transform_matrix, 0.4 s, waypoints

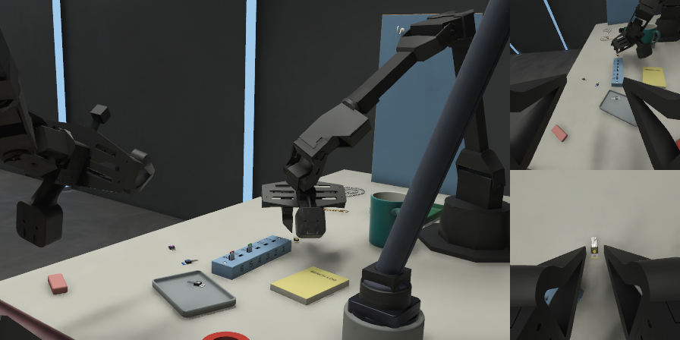R 308 -226 30, 37 -38 -85, -71 -71 0, 21. L 304 164 208, 31 -89 -34, -94 -24 -23, 66. Camera -307 598 367, 65 -73 -21, -75 -67 2
right matrix: 0.602 -0.706 0.373 0.308 -0.597 -0.708 -0.377 -0.226 0.530 0.004 -0.848 0.030; gripper: 0.021
left matrix: -0.123 -0.943 0.309 0.304 -0.391 -0.240 -0.889 0.164 0.912 -0.230 -0.339 0.208; gripper: 0.066

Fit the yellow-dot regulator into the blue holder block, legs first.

right matrix: 0.602 -0.709 0.367 0.308 -0.597 -0.705 -0.383 -0.226 0.530 0.012 -0.848 0.016
left matrix: -0.125 -0.943 0.310 0.304 -0.395 -0.239 -0.887 0.164 0.910 -0.233 -0.342 0.208
